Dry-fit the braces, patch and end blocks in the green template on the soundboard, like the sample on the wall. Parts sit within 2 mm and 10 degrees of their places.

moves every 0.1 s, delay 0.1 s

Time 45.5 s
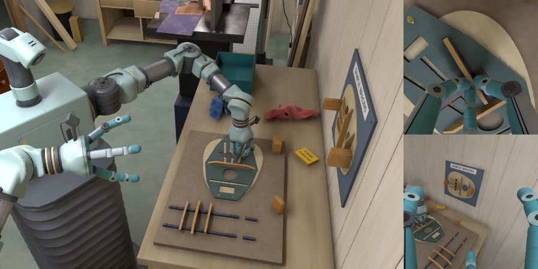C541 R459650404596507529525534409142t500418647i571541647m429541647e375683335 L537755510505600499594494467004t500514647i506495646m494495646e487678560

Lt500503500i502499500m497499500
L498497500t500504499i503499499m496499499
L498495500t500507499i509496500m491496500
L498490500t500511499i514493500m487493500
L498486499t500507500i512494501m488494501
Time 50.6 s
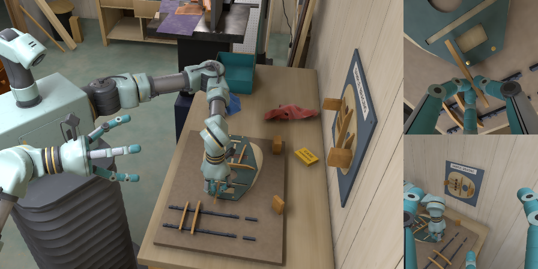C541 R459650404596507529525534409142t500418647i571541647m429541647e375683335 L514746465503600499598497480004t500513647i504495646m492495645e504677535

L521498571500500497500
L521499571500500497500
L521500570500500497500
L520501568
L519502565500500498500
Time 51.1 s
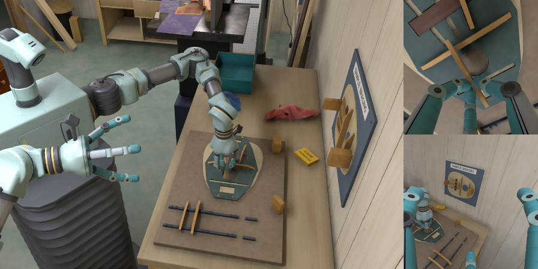C541 R459650404596507529525534409142t500418647i571541647m429541647e375683335 L523746493506600498598493480004t500513647i504495646m492495645e490678557

L517504557500500498500
Re499501500 L514505547e478503520
L509507533
L505507520
L501506510
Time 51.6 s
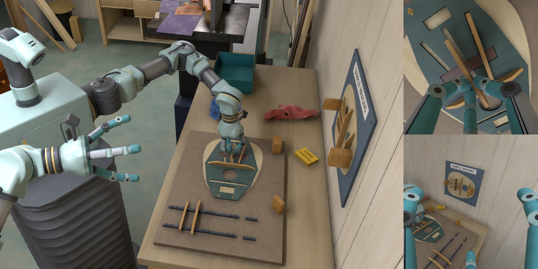C541 R459650404596507529525534409142t500418647i571541647m429541647e375683335 L529749510508600498598492480004t500513647i504495646m492495645e481678566

L500503504
hold
hold
hold
L498500500504500499500
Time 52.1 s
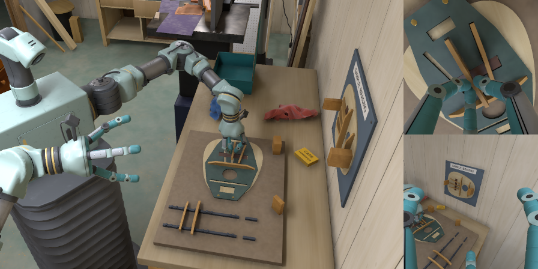C541 R459650404596507529525534409142t500418647i571541647m429541647e375683335 L530750512508600498598492480004t500513647i504495646m492495645e480678566

L498502499507500498500
L498503498510500497500
L499504498510500497500
L499505499508500498500
L499506500
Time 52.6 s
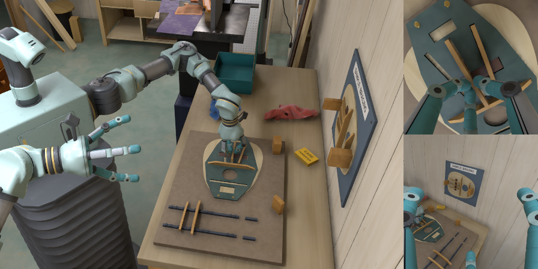C541 R459650404596507529525534409142t500418647i571541647m429541647e375683335 L530752511511599509597491479004t500513647i504495646m492495645e484678563

L498505500
L498504500
L498502500
L499502500
L499501500
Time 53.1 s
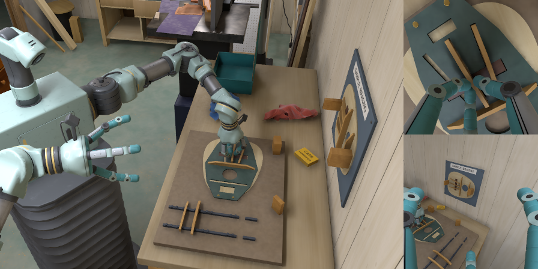C541 R459650404596507529525534409142t500418647i571541647m429541647e375682335 L530754512511599511597491479004t500513647i504495646m492495645e485678562

L499501500
hold
hold
hold
L498498500500500499500t500492497i494505496m506504497
Lt500497499i498502499m502501499
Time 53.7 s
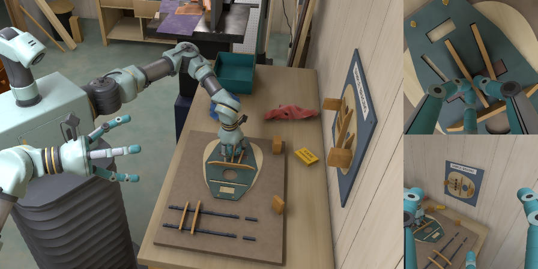C541 R459650404596507529525534409142t500418647i571541647m429541647e375683335 L530755511512599511597491479004t500513647i504495646m492494645e485678562

Lt500501500i501500500m499500500
Lt500502500i502499500m498499500
L499497500t500503500i503499500m497499500
L499496500t500504500i504498500m496498500
L499492500t500505499i510496500m494497500
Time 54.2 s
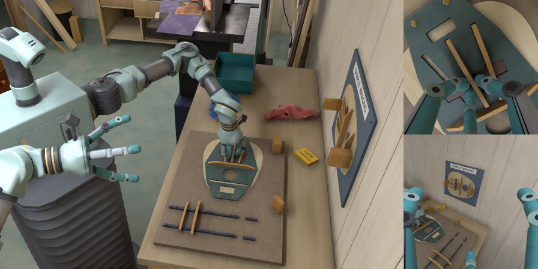C541 R459650404596507529525534409142t500418647i571541647m429541647e375683335 L530755511512599511597491479012t500518648i508493646m489492645e485678562

L499489500t500503499m495498501
L499486500
L498485500i503499501m498499501
L498488500i502500501
hold
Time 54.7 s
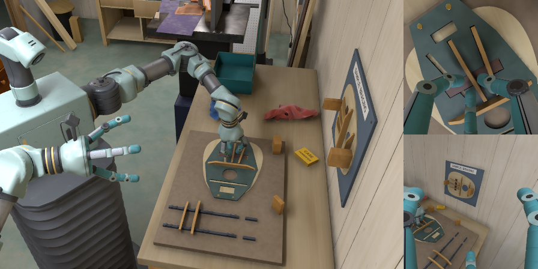C541 R459650404596507529525534409142t500418647i571541647m429541647e375683335 L530750511512599511597490479022t500520647i516490647m484491646e484678563

Lm499500500
L499498500
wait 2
L496496495t500506500i506497500m494496500
L494494489
L489492480499500501500m495497500
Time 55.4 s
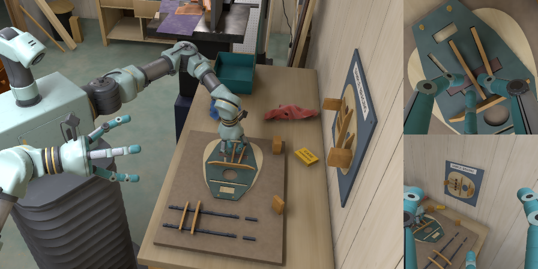C541 R459650404596507529525534409142t500418647i571541647m429541647e375683335 L529750511512599511597490479028t500523647i519489647m481489646e484678562

L485491472
L480490461498500502500
L476490452498500502500
L473491445498500503500
L471492440497500503500
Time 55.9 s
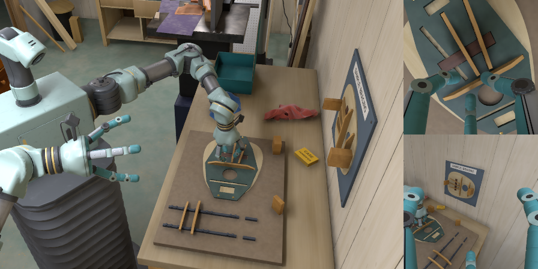C541 R459650404596507529525534409142t500418647i571541647m429541647e375683335 L522746495510599509598492479036t500526647i523487647m478487646e491677555

L469494437497499503500
L468495436497499503500
L467496436497500503500
L468497436496500503500e530499446
L468499436496500504500
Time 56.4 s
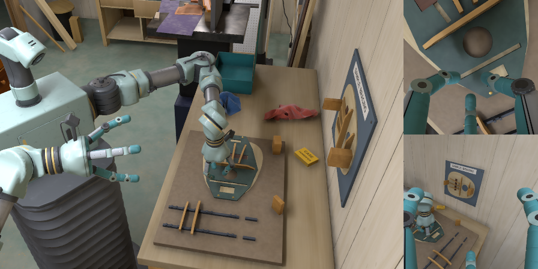C541 R459650404596507529525534409142t500418647i571541647m429541647e375682335 L509745470506600505598496480036t500526647i523487647m478487646e503677537

L469500436496500504500
L470501439497500503500
L471501443497500503500
L475502450
L478503459
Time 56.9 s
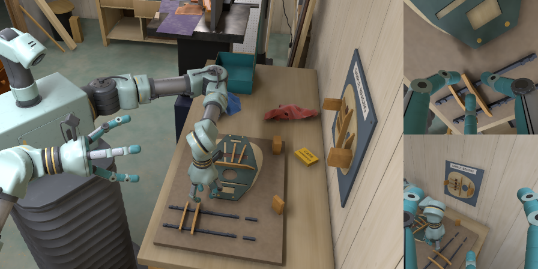C541 R459650404596507529525534409142t500418647i571541647m429541647e375682335 L498746446501600501598499480036t500526647i523487647m478487646e511679514

L484505471499500501500
L489506482
L494505491
hold
hold
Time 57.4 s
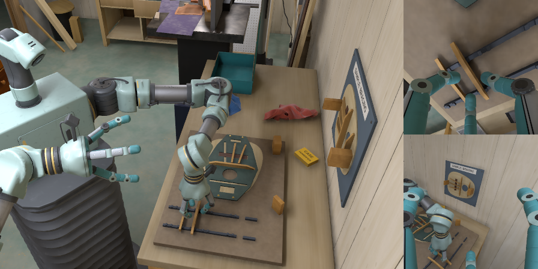C541 R459650404596507529525534409142t500418647i571541647m429541647e375682335 L494748438500600501598500480036t500526647i523487647m478487646e512681505

hold
hold
L499504501t500495500i495503500m504502500
L499509501499500500500
L499513501t500495500i495503500m504502500
L498513501t500495500i495503500m504503500
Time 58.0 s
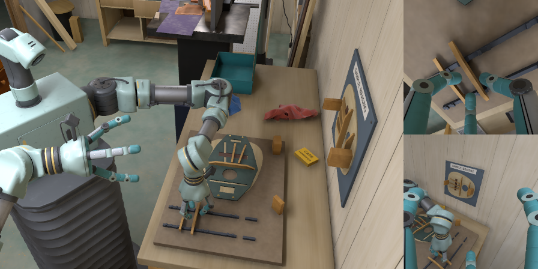C541 R459650404596507529525534409142t500418647i571541647m429541647e375682335 L494750438500600500598500480028t500522647i519489647m481489646e512683505

Lt500495500i495503500m504503500
L498504501t500495500i495503500m504503500
Lt500495500i495503500m504502500
L499499500t500495500i495503500m504502500
Lt500495500i495503499m504502500
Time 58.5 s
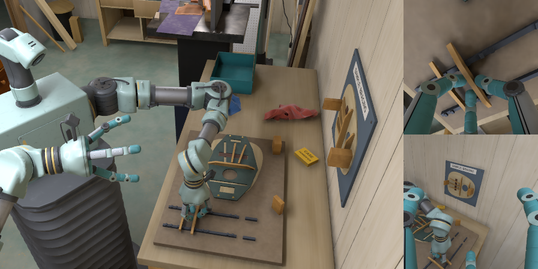C541 R459650404596507529525534409142t500418647i571541647m429541647e375682335 L493753438500600500598500480014t500515647i513493647m486492647e512684505

Lt500501500i499501499m504503500
Lt500501499m505503500
Lm505504499
L499494500m505504499
L499488501500499500500m505504499
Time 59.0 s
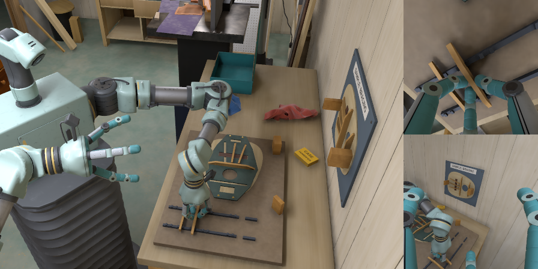C541 R459650404596507529525534409142t500418647i571541647m429541647e375682335 L494753438500600499598500480010t500516647i511493647m491494647e512684505

L504484507500495500500m505504499
L509484514501490500500t500496498i496502498m504503497
L514486520501483500500t500492497i492505496m507505495
L516489523501477500500t500490495i489506494m509507493
L519491525501471499500i492506495m508507494
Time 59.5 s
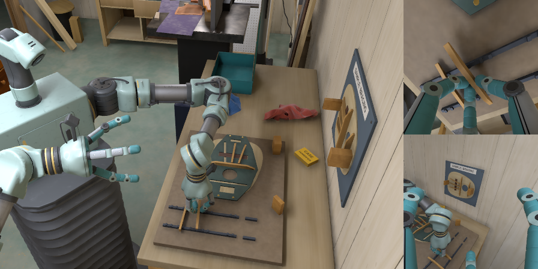C541 R459650404596507529525534409142t500418647i571541647m429541647e375682335 L497748442500600500600500492005t500515647i508495645m495495646e511681511

L520493527502466499500t500491496i492506495
L521495527502464499500
L520496528502462499500t500491496
L520497527502462498500
L520498527502461498500
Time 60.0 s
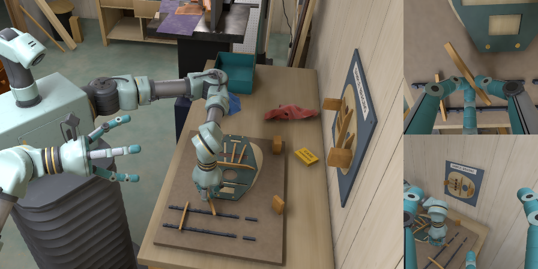C541 R459650404596507529525534409142t500418647i571541647m429541647e375682335 L506746454501600503590498543004t500515646i508495645m495496646e509681522

L520499527502461498500e493499521
L520500527502461498500e493499521
L520501528502462497500e493498519
L520502528502463497500
L519503527501466497500
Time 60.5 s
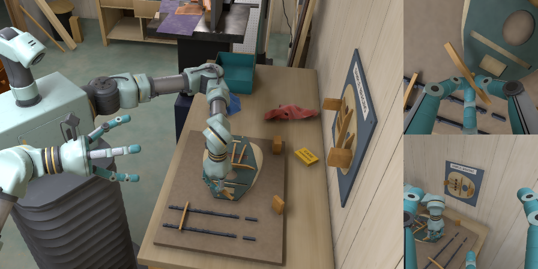C541 R459650404596507529525534409142t500418647i571541647m429541647e375682335 L514747463501600506559495580004t500515646i508495645m495496646e506681531

L518504525501469497500
L517506523501474498500
L516507521501479498500
L512509516500486499500
L507510511500492499500t500490496m507507495
